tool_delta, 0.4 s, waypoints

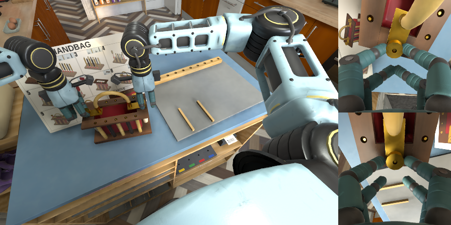R -80 413 352, 0 100 -1, -21 1 98, 27, tips 18 -21 131, 19 21 131, -19 21 131, -19 -22 131. L -301 413 298, 0 100 0, 49 0 -87, 17, tips 19 16 130, 19 -17 131, -19 -5 126, -19 5 126. Base. Head -31 54. Camera 557, 0 81 59, 100 0 0

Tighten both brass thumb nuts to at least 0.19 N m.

R500500500500500500499t499500500i500500500m500500500r500500500 L500499499500500516485t499472485i500543470m500528480r500472480 B500500500
